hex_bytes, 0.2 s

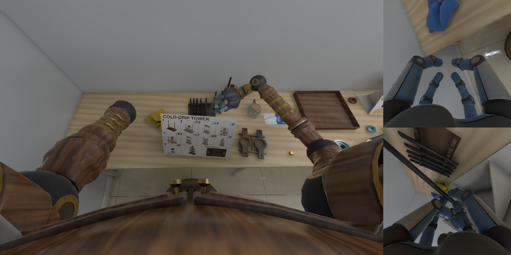R 144 778 534, -69 72 -3, -22 -26 -94, 0, tips 0 34 119, 14 1 181, 0 34 179, -13 1 180. L -615 738 93, -32 87 36, 92 19 35, 38, tips 0 29 179, 29 0 179, 0 -29 179, -29 0 179. Base. Camera 951, 0 89 45, 100 0 0

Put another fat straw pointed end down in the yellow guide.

6708BD5E37366A6A6AFFF800800800800800800800800800800800800800800800800800800CE5800800800800800800800800800800800800800800800
